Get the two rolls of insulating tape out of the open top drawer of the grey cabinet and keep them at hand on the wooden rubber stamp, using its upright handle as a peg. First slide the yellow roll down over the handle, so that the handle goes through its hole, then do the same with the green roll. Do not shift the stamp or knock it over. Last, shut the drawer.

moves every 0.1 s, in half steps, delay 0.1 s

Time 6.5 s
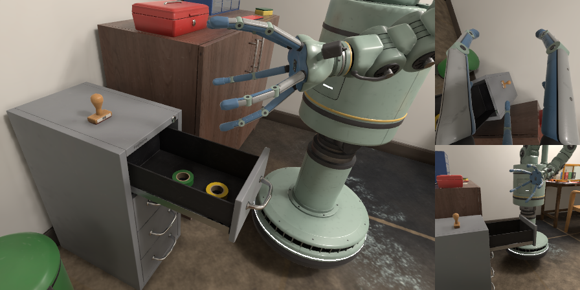C533 R505537366402518491489488599182t500400692i595469692m559581692r441581692l405469692e613484356

hold
R502506507t500506500i494502500m497495500r503495500l506502500
R503512517499504499500t500512500i489504500m493491500r507491500l511504500
R504528525490508493500t500511500i489504500m493491500r507491500l511504500
R504552534476510485500t500509500i490503500m494491500r506491500l510503500
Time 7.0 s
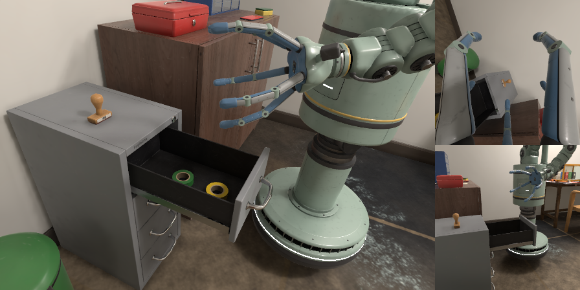C533 R505539368402518492490489599170t500409692i586472692m553574692r447574692l414472692e613486357

R504566534460512479500t500506500i490503500m494491500r506491500l510503500
R505564527450516475500t500505500i490503500m494491500r506491500l510503500e496520516
R505558521445520473500t500505500i490503500m494491500r506491500l510503500e486506506
R503550517445520473500t500507500i490503500m494491500r506491500l510503500e477498501
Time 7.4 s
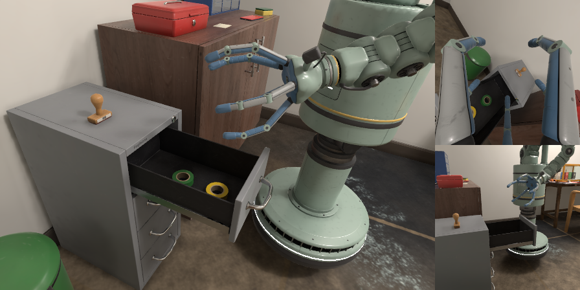C533 R506553374405531494500519598146t500417692i574476692m546563692r454563692l426476692e613491360

R502546516445522473500t500508500i489503500m493491500r506491500l511503500e477496503
R503544514447524472500t500509500i489503500m493491500r507491500l511503500e477494503
R502540513448526473500t500509500i489503500m493491500r507491500l511503500
R502536510448528473500t500509500i489504500m493491500r507491500l511504500
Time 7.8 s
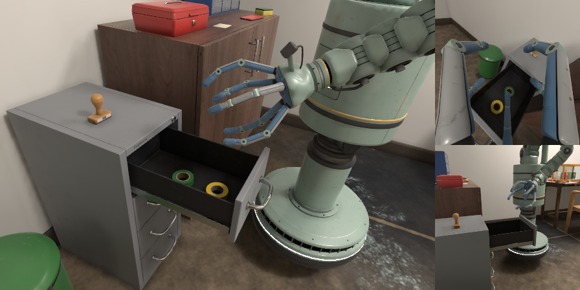C533 R507563378411546494522553582121t500428692i561480692m538552692r462552692l439480692e609491360

R502536507448530473500t500509500i489504500m493491500r507491500l511504500
R502536507448532473500t500509500i489504500m493491500r507491500l511504500
R500534506450534475500t500510500i489504500m493490500r507490500l511504500
R500532508453534475500t500510500i495502500m497496500r503496500l505502500
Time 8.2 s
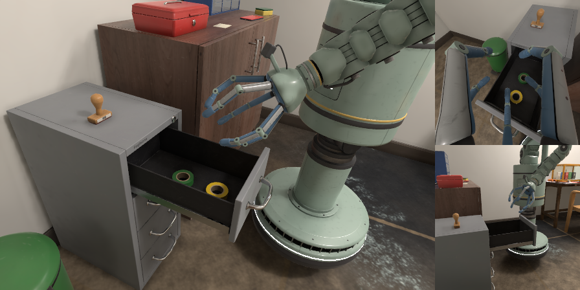C533 R508571379420559493548571551095t500440692i547485692m529540692r471540692l453485692e598487359

R499530507454536473500t500510500i496501500m497496500r503496500l504501500
R500532508455538472500t500512500i498501500l502501500
R500530506457538473500t500506499i488504498m493490498r507490498l512504498
R499528507458540474500t500520495i469510491m481474491r519474491l531510491
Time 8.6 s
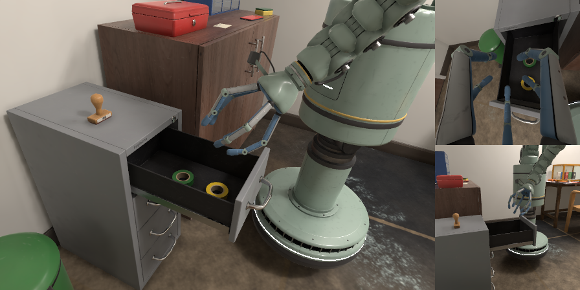C533 R509579381430571492570570510077t500454692i542486692m526535692r474535692l458486692e576480359

R499528507461542474500t500502500i499500500m500499500r500499500l501500500
R499528504462544473500i511496502m507509502r493509502l489496502
R499526504465544473500
R499526507465546473500
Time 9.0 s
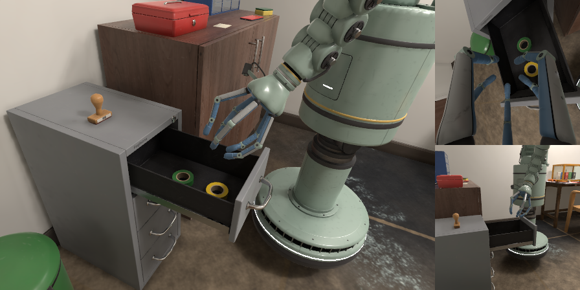C533 R509585382441580491578554469068t500458691i537488691m523531691r477531691l463488691e555474368

R499526507468548473500
R500526506470548474500
R500522503477542478500
R500516503485530483500
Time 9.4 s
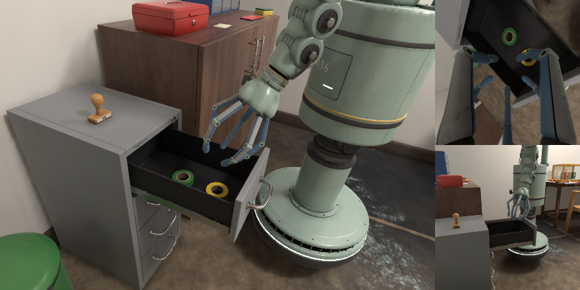C533 R510591383453588491568529433074t500457692i541487691m525535691r475535691l459487691e537471382

R499510504490522488500
R499508504493518490500
R501508501493518490500
R501510499491520489500
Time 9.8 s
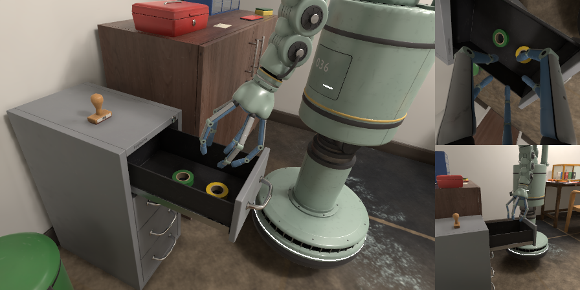C533 R510594384459591492558519421074t500457692i541487691m525535691r475535691l459487691e531471388

R499514501485532483500e463512594
R497522503480546478500
R499534507477558472500
R499542510478562471500
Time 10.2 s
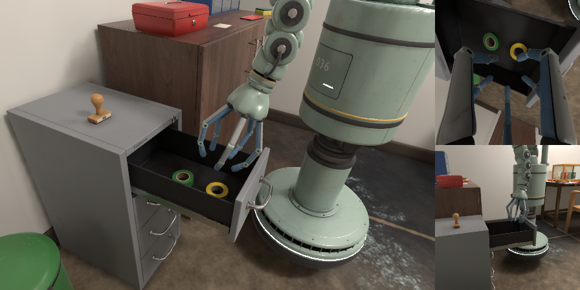C533 R510597384468594491538504408074t500457692i541487691m525535691r475535691l459487691e526472399

R502544510484556476500
R500546508489548479500
R500538506494534486500
R500524503495522490500
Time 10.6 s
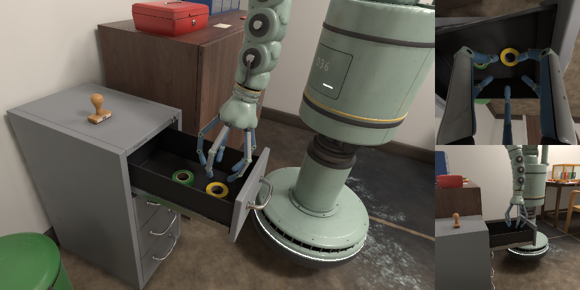C533 R511607386481598491500491400074t500457692i541487691m525535691r475535691l459487691e524478405

hold
R499502501499504499500
hold
hold
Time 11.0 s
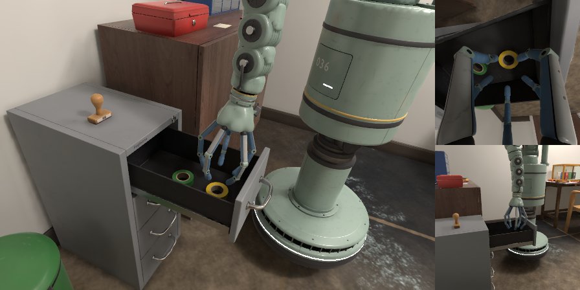C533 R511609386483598491492489401074t500457692i541487691m525535691r475535691l459487691e524480405

R499512499503500497500
R499528499504500496500
R498550496503500494500
R499562499503500494500
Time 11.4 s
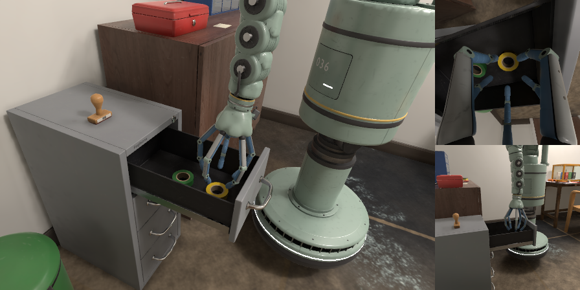C533 R512613386486599492492491401074t500457692i541487691m525535691r475535691l459487691e524482401

R501562501e542562449
R500548503t500503500i498501500m499498500r501498500l502501500e547556456
R496532499t500509500i492502500m495494500r505494500l508502500e540542466
R496522499t500512500i489504500m493491500r507491500l511504500
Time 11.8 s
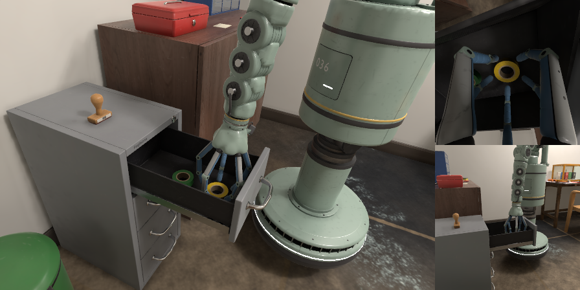C533 R512625386488599493492493401072t500459692i540487691m525534691r475534691l460487691e531494391

R499512499t500502500i498501500m499499500r501499500l502501500
Rt500505498i493502498m495493498r505494498l507502498
Rt500511496i486505496m490486495r510486495l516505495
R501502499t500518495i477507494m485479493r515479493l524508493
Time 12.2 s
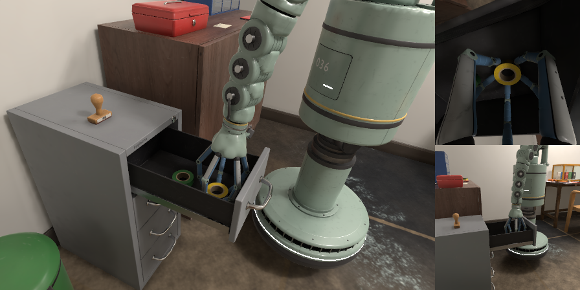C533 R511627386488599493492492401058t500466691i533489690m521529691r479529691l466489691e534498388

hold
Ri478507494
R500494500
R499482499
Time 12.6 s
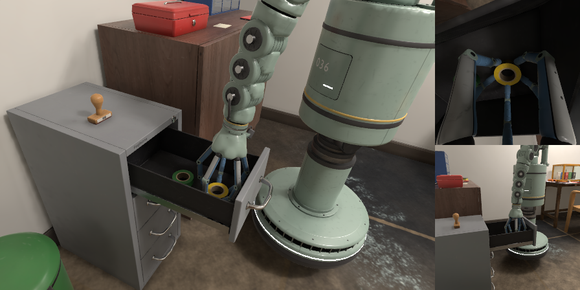C533 R511627386488599493492492401056t500467691i532490690m520528691r480528691l467489691e534498388

R497460500
R493438502500502500500
R480418501
R466404509500504500500e443408548
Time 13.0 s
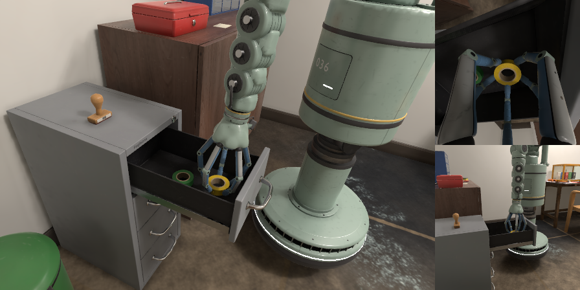C533 R510617385487599493491492401056t500467691i532490690m520528691r480528691l467489691e527489395

R461406518500506500500e457412537
R469434515e471434519
R472462515500504500500e480458506
R480474509500504500500
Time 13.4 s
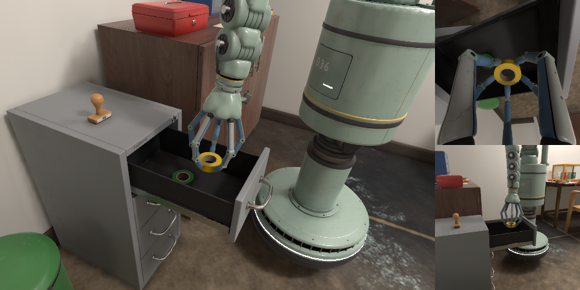C533 R504601388487599493489492401056t500467691i532490690m520528691r480528691l467489691e518472403

R480474506500504500500
R480472506500504500500
R480474506
R472476506500504503500
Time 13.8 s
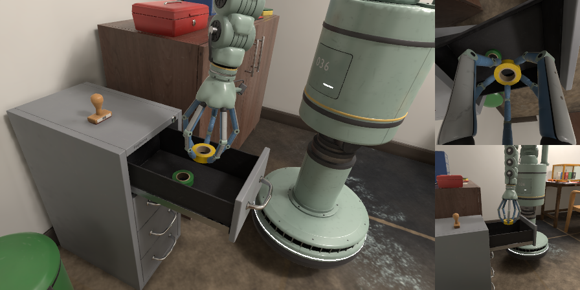C533 R499595389486599494486492401056t500467691i532490690m520528691r480528691l467489691e516466401

R472480506
R483484506499502499500
R486486509500504497500
R483486506500504497500e481496578
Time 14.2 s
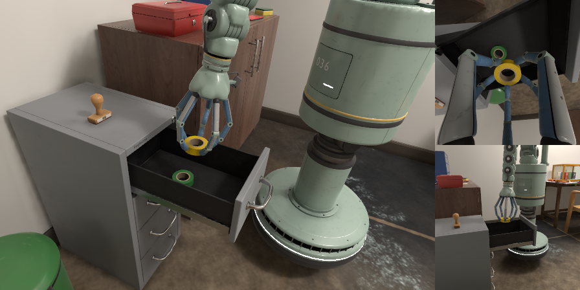C533 R495591391484599494484491402056t500467691i532490690m520528691r480528691l467489691e518462397

R482486508e484486523
R473484505499504501500e495488509
R470480505500504503500
R472478506499504501500e487496592
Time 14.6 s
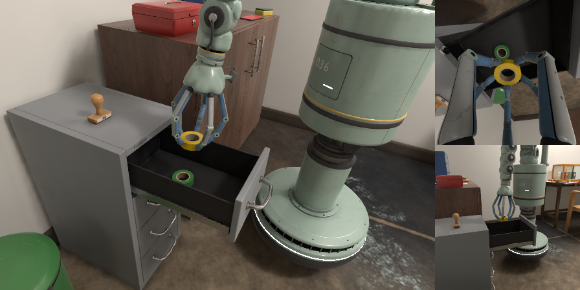C533 R492589393485599494481491402056t500467691i532490690m520528691r480528691l467489691e517461399

R452472513499508501500e491484516
R423458524500514503500
R405448531499514504500
R405448534497514503500e485488551
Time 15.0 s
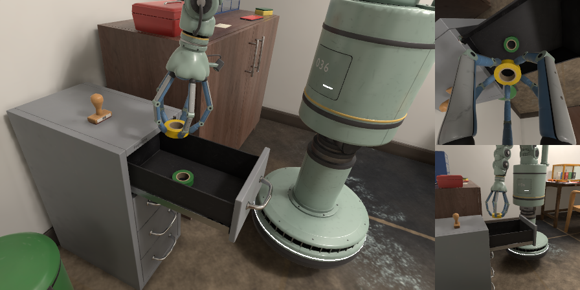C533 R480582396483598495475491404056t500467691i532490690m520528691r480528691l467489691e515457402

R406450532497516503500e479494557
R406450532497516503500e466494559
R403450533496516504500e456490555
R402448534496516504500
